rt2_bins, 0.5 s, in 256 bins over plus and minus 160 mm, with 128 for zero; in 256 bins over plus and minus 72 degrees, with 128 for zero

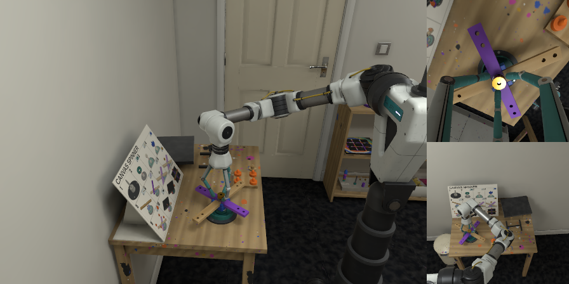R 554 -114 93, 0 0 -100, -100 0 0, 38, tips 0 -25 199, 22 13 199, -22 13 199. Base. Camera 506 871 900, 7 -86 -50, -100 -7 0

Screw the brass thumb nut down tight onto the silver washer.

0 126 130 128 128 128 233 200 128 128 128 128 128 128 128 128 128 128 128 128
